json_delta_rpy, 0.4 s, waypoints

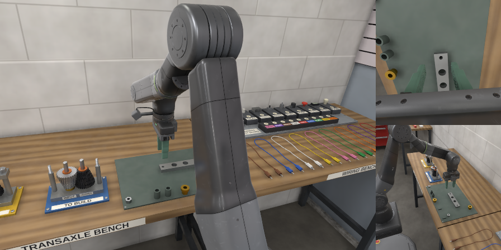R 568 -9 88, 0 0 -100, 100 -3 0, 46. Base. Camera -138 215 564, 82 -36 -45, -38 -92 6

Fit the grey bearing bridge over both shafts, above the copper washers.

{"arm": {"position": {"x": 3.6, "y": -72.8, "z": -43.0}, "rotation": {"roll": -0.3, "pitch": -0.1, "yaw": 0.0}}, "base": {"forward": -0.1, "left": 0.1, "turn_left": 0.0}}
